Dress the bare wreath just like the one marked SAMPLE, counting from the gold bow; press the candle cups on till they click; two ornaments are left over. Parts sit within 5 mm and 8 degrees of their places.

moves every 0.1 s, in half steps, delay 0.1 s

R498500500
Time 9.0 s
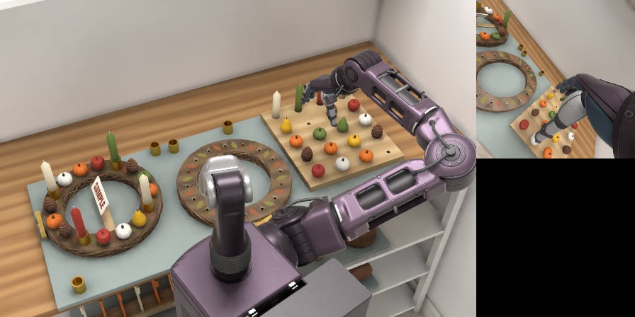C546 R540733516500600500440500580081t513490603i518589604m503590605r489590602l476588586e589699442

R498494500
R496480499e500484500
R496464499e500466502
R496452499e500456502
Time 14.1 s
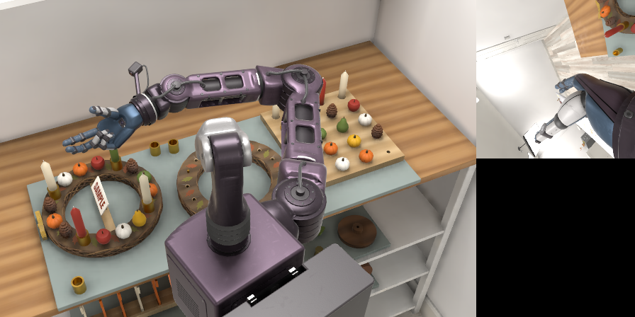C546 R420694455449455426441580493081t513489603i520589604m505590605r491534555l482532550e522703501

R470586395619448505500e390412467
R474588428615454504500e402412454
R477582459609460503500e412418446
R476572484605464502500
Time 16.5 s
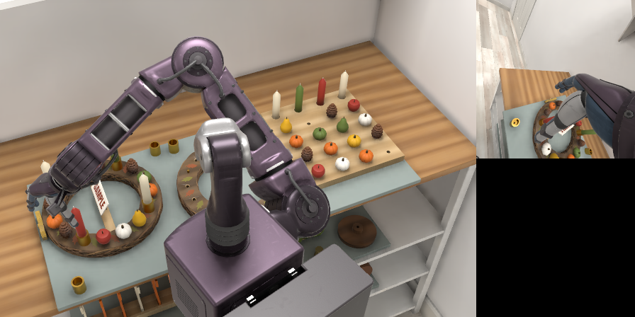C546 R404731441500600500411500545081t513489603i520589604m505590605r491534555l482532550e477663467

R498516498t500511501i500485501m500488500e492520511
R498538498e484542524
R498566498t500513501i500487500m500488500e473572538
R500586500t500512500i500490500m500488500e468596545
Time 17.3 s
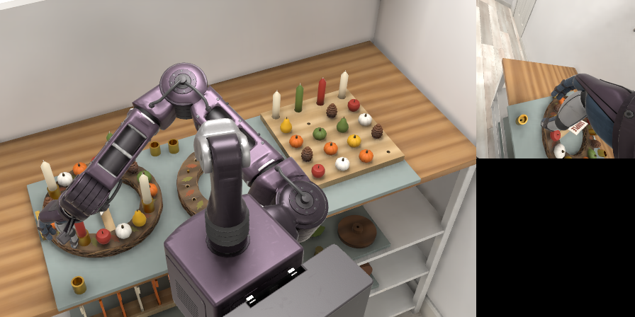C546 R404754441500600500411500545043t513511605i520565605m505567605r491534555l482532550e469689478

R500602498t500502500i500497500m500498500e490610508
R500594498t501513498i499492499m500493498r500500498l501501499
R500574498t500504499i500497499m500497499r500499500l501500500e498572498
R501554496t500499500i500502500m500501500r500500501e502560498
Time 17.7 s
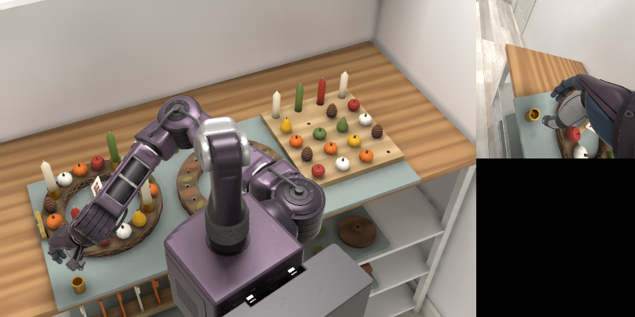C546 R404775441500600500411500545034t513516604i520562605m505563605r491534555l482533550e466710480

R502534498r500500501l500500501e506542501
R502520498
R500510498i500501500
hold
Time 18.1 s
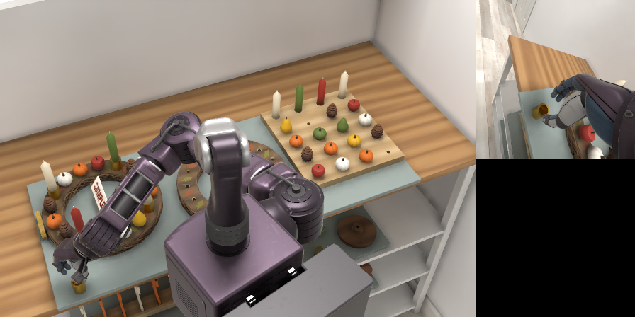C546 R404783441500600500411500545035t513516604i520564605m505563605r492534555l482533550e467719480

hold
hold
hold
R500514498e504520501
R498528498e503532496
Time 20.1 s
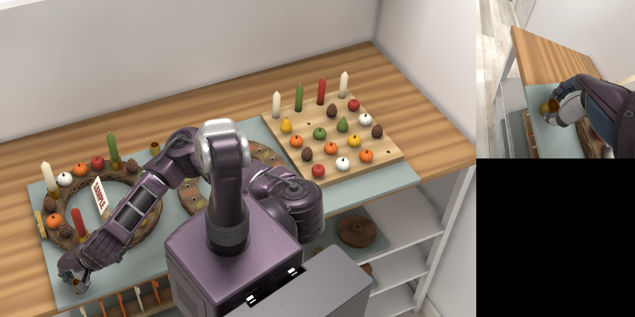C546 R404792441500600500411500545025t513519605i520557606m505557605r492534555l482533550e468729479

Rt501511497i499494498m500497498r500500499l500500499
Rt502522494i499490497m500492497r500500497l500500498
Rt502523492i499489496m500490496l501500498
R500500498i498488496l501500498
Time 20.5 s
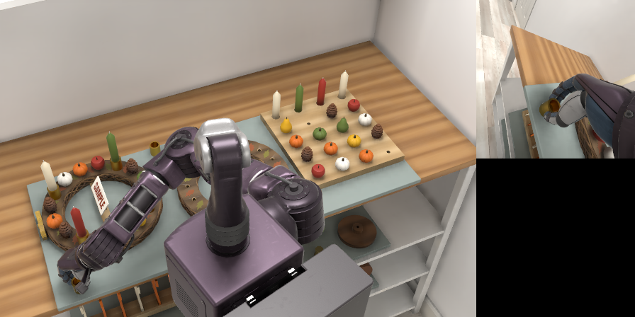C546 R404792441500600500411500545022t513522604i520555605m505556604r492534554l482533549e468729479

Rt502522492i498487496m499490496r500500498l501501498
Rt502522493m499489496r500500498
Rt502523492i498486496r500500498l500500498
Rr500500498l500500498
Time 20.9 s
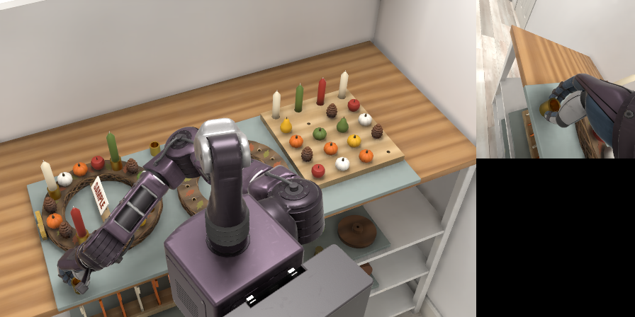C546 R404792441500600500411500545021t513522604i520555605m505556604r492534551l483534547e468729479

Rt503524492r500500498
Rt503523492r500500498l500500498
R500490498r500501498e496484501
R502470500500498500500t502522493i498487496m500491497l500501498e493460505
R515448507t502521493i498488496e503440517
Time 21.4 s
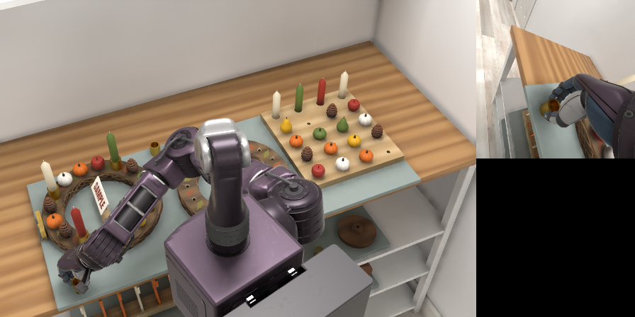C546 R404792441500600500411500545021t513522604i520555605m505556604r492534549l482533544e468728479

R537432519500496500500r500501499e523422532
R561436533500494500500t502520494e545418544
R583456545500492498500l500501500e570438555
R597478551500492498500e590464556
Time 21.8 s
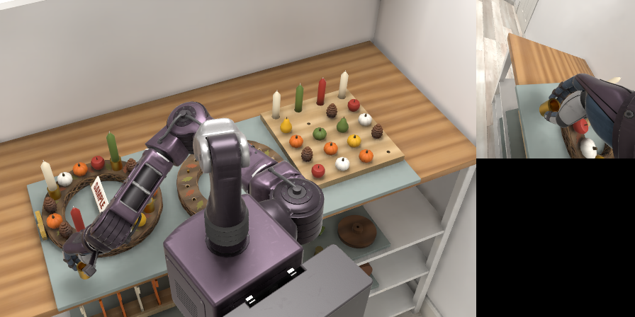C546 R410780445499600500409499543021t513522604i520555605m505556605r492535547l482534543e472713485

R602494554500490498500e604480555
R602498554500490500500t502520494i498489497m500492497r500501499e615492549
R602500554500490500500e629498543
R601500552500490498500e633498531
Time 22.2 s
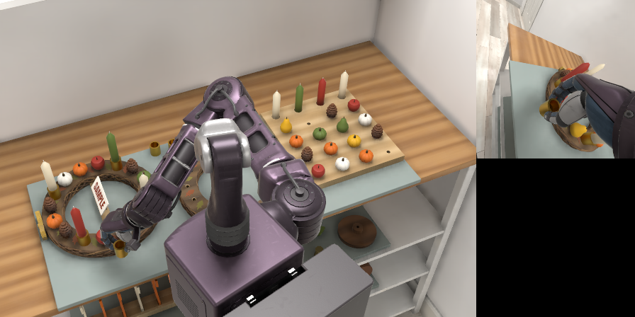C546 R430777456499600500407499537021t512521604i520555605m505556605r492536547l482535543e493708496

R600500552500490498500t502519494
R600500552500490498500e655502507
R600500552500490500500e666514491
R600500552500492500500e668520471
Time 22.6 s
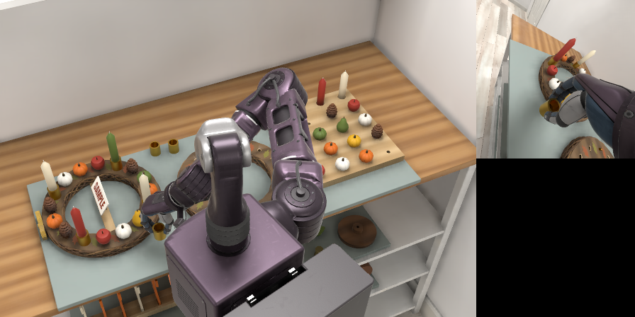C546 R451777468500600500405500530021t513522604i520555606m505556605r492536547l482535543e522708501

R600500554500492498500e661514453
R597502551500492498500t502518495m500493498e647508440
R593500551500492498500
R581504545500494500500
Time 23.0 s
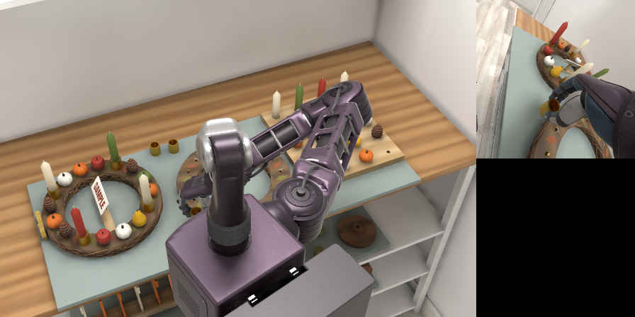C546 R471777479500600500403500524021t513522604i520555606m505556605r492536547l482535543e554711493

R563508535500496500500i498490496
R539514521t502517495
R516516511500498498500i499490497
R504514503t503519494i499489497m500492497
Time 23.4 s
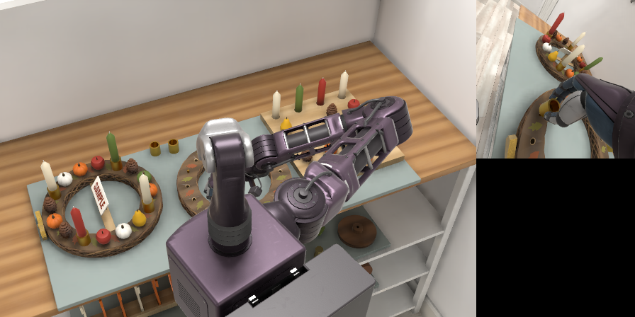C546 R485779487499600500402499521021t512521604i519555605m505556605r492536547l482535543e570712483

R500508500t503523492i499487496m500491496
Rm500490496
hold
Rt502522493m500491496
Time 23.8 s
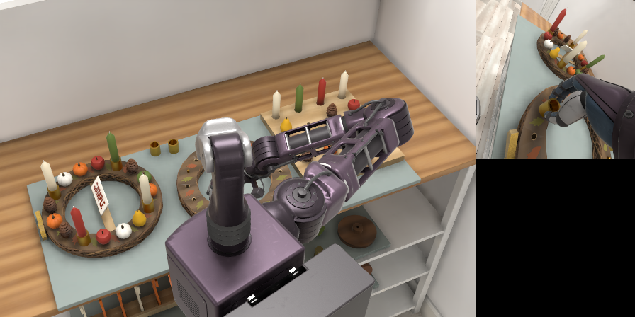C546 R486781488500600500402500520021t513522604i521555605m505555605r492536547l482535543e570712483

hold
Rt502520494i497488496
R496498499m500492497
hold
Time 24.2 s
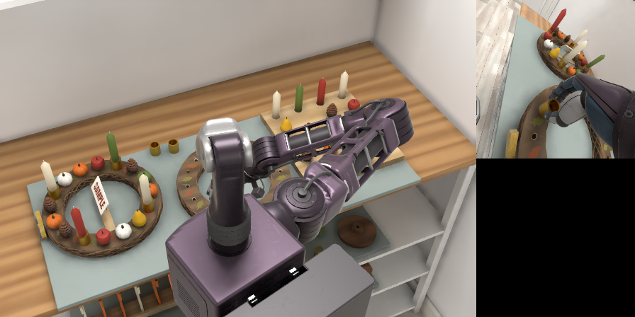C546 R486781488500600500402500520021t513522604i520555605m505555605r492536547l482535543e570712483

hold
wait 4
R497506495
R495510493
R494510497
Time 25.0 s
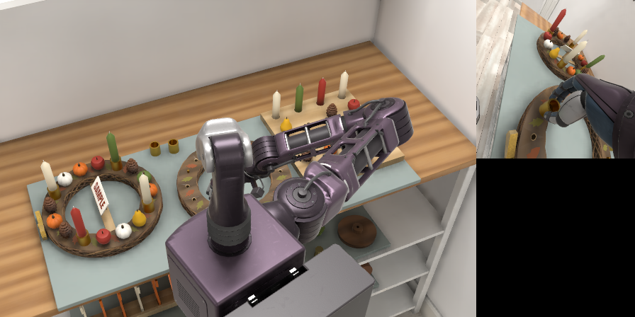C546 R485781488500600500402500520021t513521604i519555605m505555605r492536547l482535543e570712483

R496506501
R498506500
R498506498
hold
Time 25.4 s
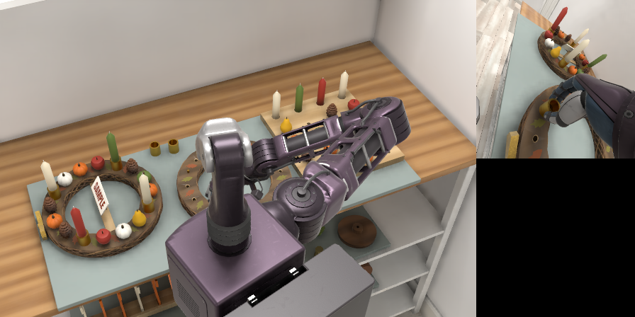C546 R485783487500600500402500520021t513521604i519555605m505555605r492536547l482535543e569712484

hold
hold
R498504498
R498508498
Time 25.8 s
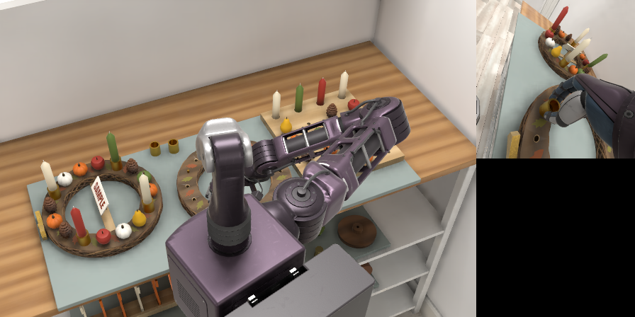C546 R485783487500600500402500520021t513521604i519555605m505555605r492536547l482535543e569713484

hold
hold
hold
Rt500510498i499494499m500496499
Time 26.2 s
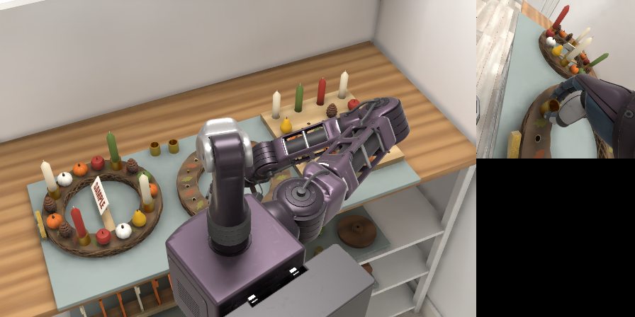C546 R485784487500600500402500520021t513521604i519555605m505555605r492536547l482535543e569713484

Rt500499500i500499500m500499500
Rt500498500i500502500m500502500
Rt500498500i500503500m500503500
hold
hold
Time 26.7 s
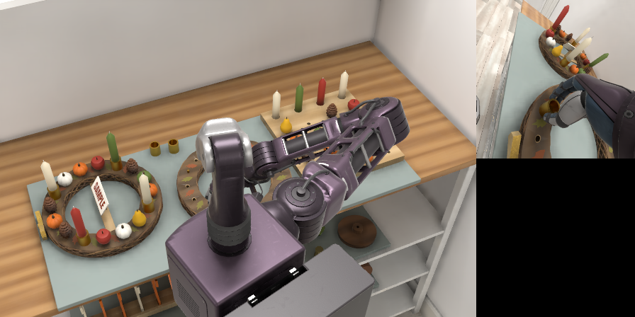C546 R485784487500600500402500520027t513518605i520557606m505558605r492536547l482535543e568713484

R498496500m500499500
R498490500m500499500
R500482500
R500478500
R500484498i500501500m500501500r500500501l500500501
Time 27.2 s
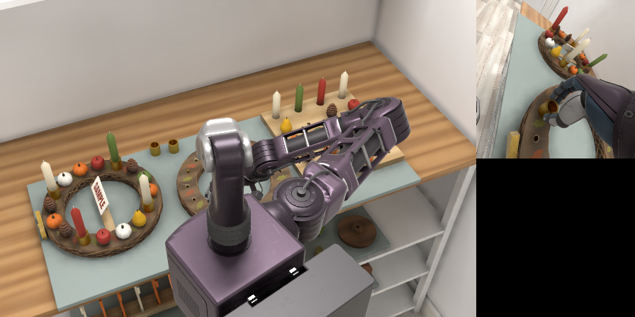C546 R485782488500600500402500520027t512518605i519558606m505558605r492536547l482535543e569713484

R500492498t500501500r500498503l500499503
Rr500498505l501498504
Rr500499503l500499503
Rr500499505l501498503
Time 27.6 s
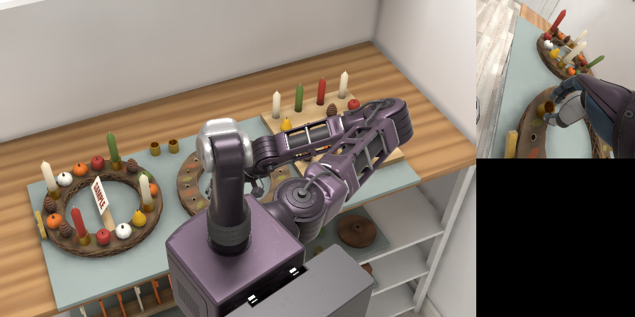C546 R485780488500600500402500520027t513519605i520559606m505558605r492535549l482534545e570712483

Rt500506500i500494500m501496501r500499505l500499504
hold
Rt500506500i500494500m500495500
Rt500505500i500493500m500494500
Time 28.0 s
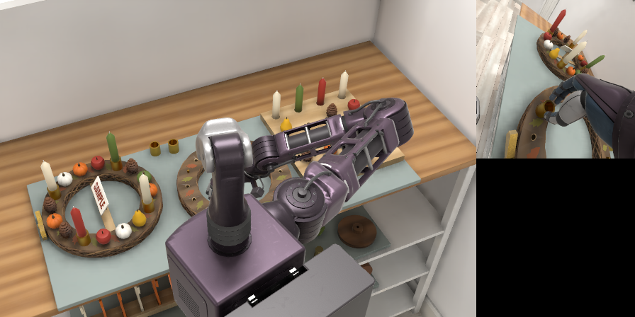C546 R485780488500600500402500520020t513523605i520555606m505556606r492533555l482533550e570712483

Rt500505500i500494500m500494500
Rt500505500i500493500m500494500
Rt500505500i500493500m500494500
Rt500505500i500494500m500494500
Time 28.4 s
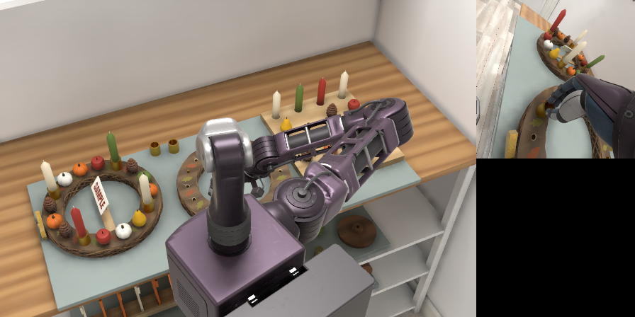C546 R485780488500600500402500520007t513528605i520548606m505549606r492533556l482533550e570712483

Rt500505500m500494500
Rt500506500m500496499
Rt500505498i500498499m500497498r500500499l501500499
Rt501509497i499496499m499496498r500501498l501500498
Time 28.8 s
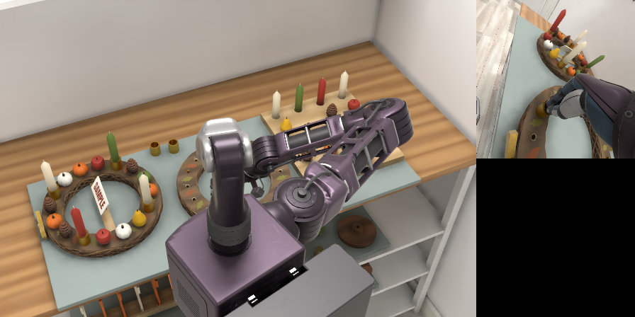C546 R485780488500600500402500520000t513533605i520541605m505542606r492533556l482533550e570712483

R498502500t500503499i500499500m500498500r500500498
R498508500t501506498i500499499m500498499r500500498l500500498
R498512498t501505498m500498499r500500498
R498516498t501504499i500499500m500499500l500501499
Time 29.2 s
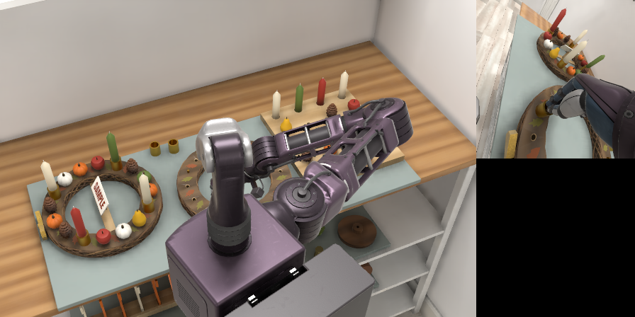C546 R485781488500600500402500520000t512534605i520540605m505541604r492533553l482533548e570712483

R498522498t501506498m500499500
R501524496i500501500m500500501
R503526496r500501499l500500499
R505518497
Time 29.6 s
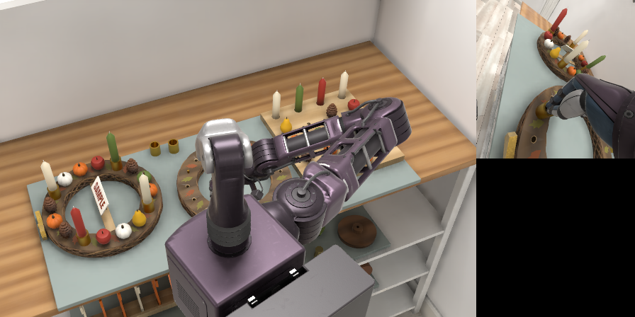C546 R485782488499600501402499520000t512532605i519538604m505538602r492534552l482534547e569713484

R505508497t501507498i501503501
R504496499t502517494i499498499m500498501
R502488498t503526489i498493497m499493498r499500499l500500499
R500488498t504528486i497490495m499491495r499500498l500500498
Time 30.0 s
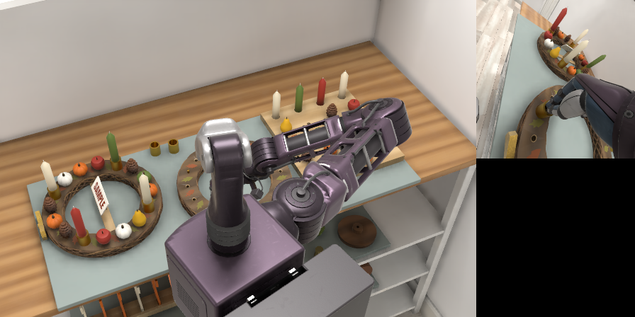C546 R485781488500600500402500520000t512534605i519539604m505539604r492535551l482534547e570713483

Rt503520491i498494497m499494496
Rt501512495i498497498m499497498r500501498l500501499
Rt502519491i497491496m499494497
Rt503523488i497488494m498492495l500501499
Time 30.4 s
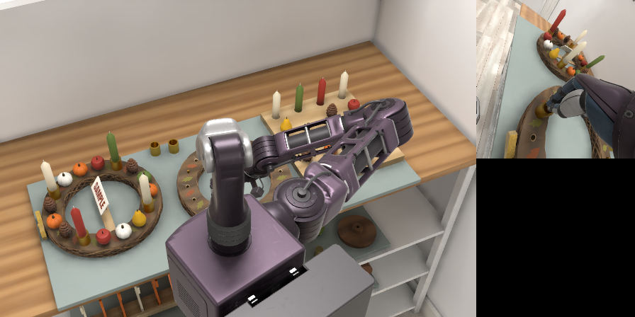C546 R485780488500600500402500520000t513537604i519542605m506539604r491535549l482534545e570712483

Rt503524488m498491495r500501499
Rt501513494i500493497m498497498r500501498l500501498
Rt501506497i502496499m499500501
R496498501t500502498i502499499m500503501
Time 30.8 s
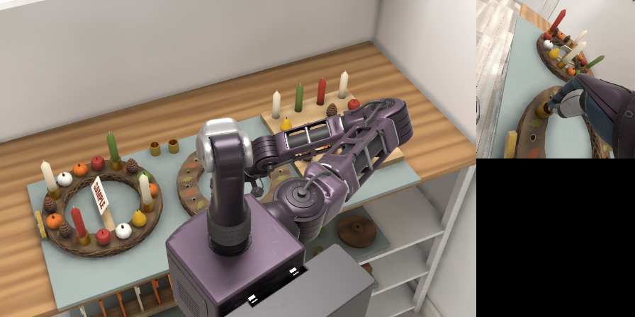C546 R485780488500600500402500520000t513537604i518542605m504539603r492536548l481535543e570712483

R490488510500502500500t500494500i502505501m500508502r500499501l500500501
R477478524500506500500t499484501i502515502m500518502r500499503l501498504
R456482551500514500500t500479501i502520501m500523502r500498507l501498505e460484534
R438490574500520500500t500482500i501520500m500518500l500499503e433480547
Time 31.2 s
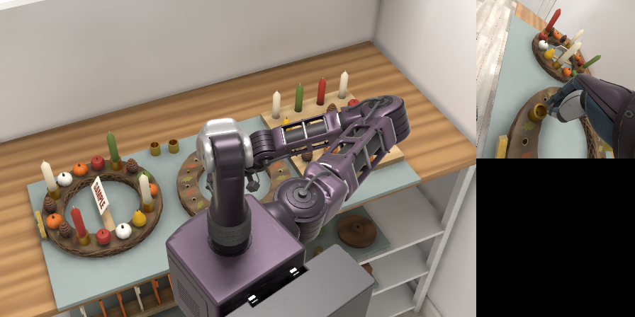C546 R482777491500600500403500523009t512528604i521548607m504551606r492535549l482534545e569711484

R428496589500524500500i499513499e422480551
R425500592502526500500i499507498r500500502l500500501
R427500593502528500500t500499500i499502499m501501500
R427498593502530500500m501500500r500500501
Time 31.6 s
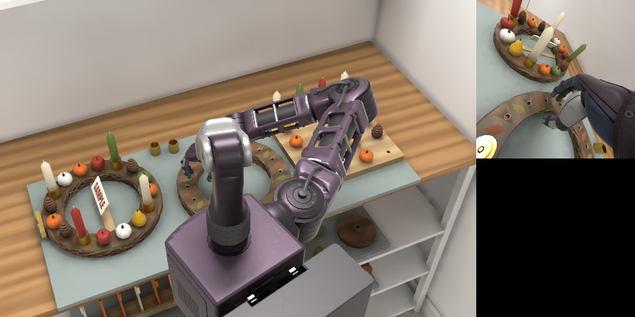C546 R468777509500600500408500539038t512514604i520564606m504565605r492534554l482534548e553708494

R427498593502530500500t500501501l500500501
R427500591502530500500i500499500m500499500l500500501
R427500591502530500500
R427500593502528500500t500501500e396502514
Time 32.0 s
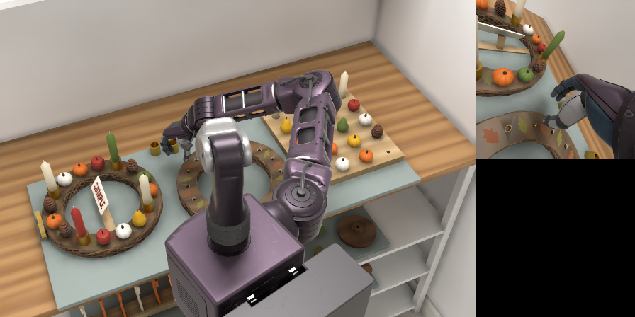C546 R453777528500600499418500557037t512514605i520564606m505564605r492534555l482534549e535708500

R430504589502526500500l501500501e395510508
R435508584502522500500
R451520560502516500500
R471528536502512500500l500499501
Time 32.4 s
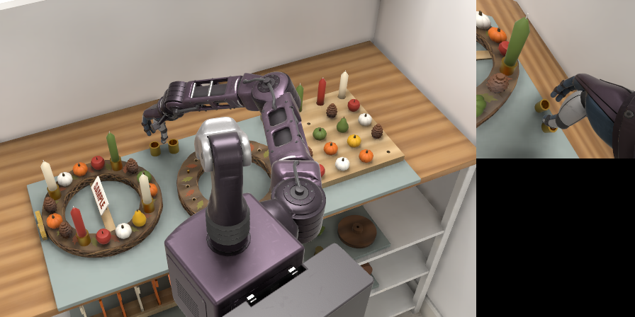C546 R439778545500600499429501570036t513515605i520563606m505564605r492534555l482533550e514710501

R489530516
R497524504
R500512498
hold
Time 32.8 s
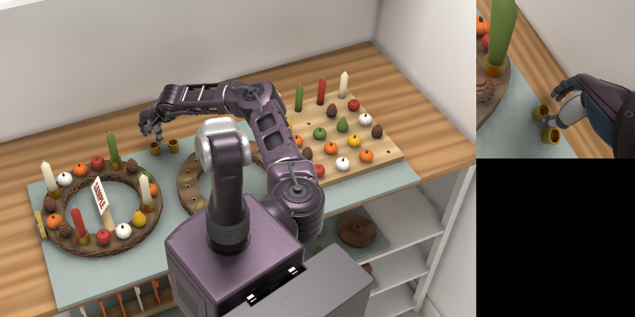C546 R436784549500600499432501573036t513515605i520563606m505564605r492534555l482533550e506715500

R500498498502500500500
hold
hold
hold
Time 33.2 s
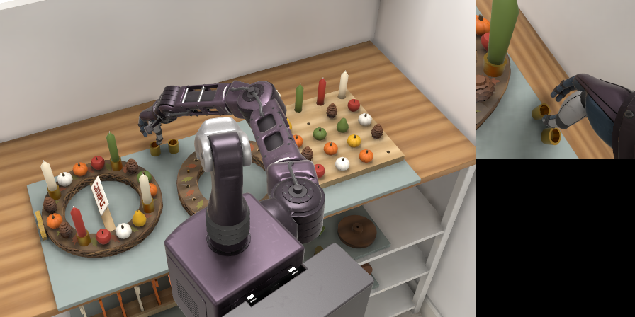C546 R436784549500600500432500573036t513515605i520563606m505564605r492534555l482533550e507716500

hold
hold
R501498496
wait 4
R500500498
R501512496
R501526494
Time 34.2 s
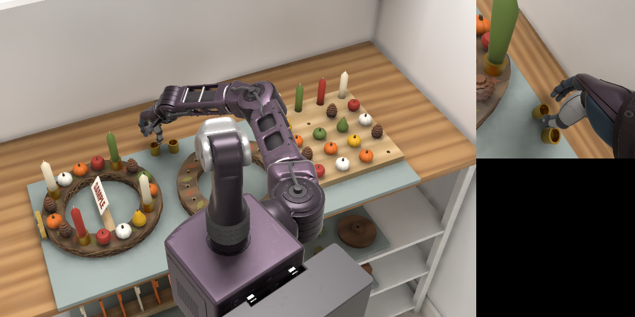C546 R436784549500600500432500573036t513515605i520563606m505564605r492534555l482533550e507716500

R501532496
R500532498
R499524496
R501516496
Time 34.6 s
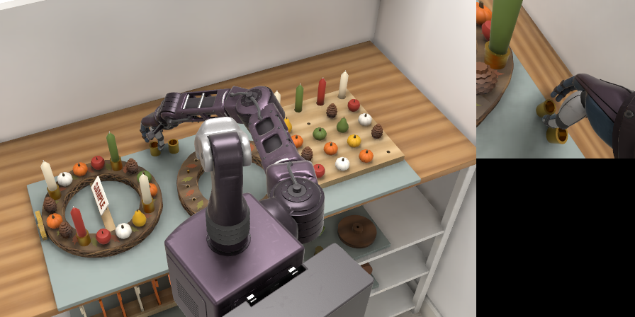C546 R437790549500600500432500573036t513515605i520563606m505564605r492534555l482533550e506719500

R500506498
hold
hold
hold
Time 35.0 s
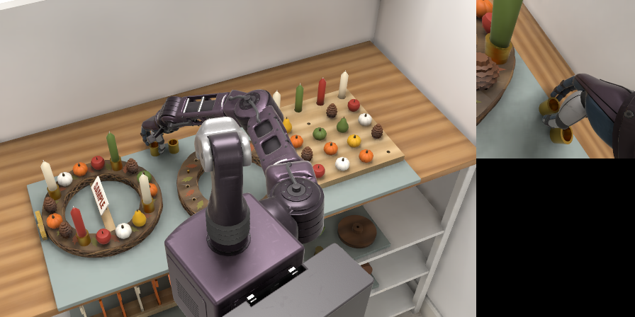C546 R437792549500600500432500573036t513515605i520563606m505564605r492534555l482533550e505721499

hold
R499498496t500505500i500494500m500495500
R497498495
Rt500505500i500494500m500495500
Rt500505500i500495500m500495500
Rm500495500
